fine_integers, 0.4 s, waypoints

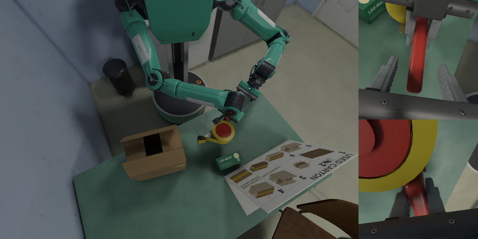R 617 189 885, -13 16 -98, -76 -65 0, 22. L 572 238 913, 48 -58 -66, -77 -64 0, 60. Base. Camera 944 -89 1658, -41 3 -91, 13 99 -3
61693,18869,88547,-27598,12747,2838,2180,57208,23780,91283,23398,-10943,10486,6001,0,0,0

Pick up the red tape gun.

61759,18824,88658,-27626,12755,2709,10,59061,21484,88746,23449,-10982,10480,6001,2,8,6
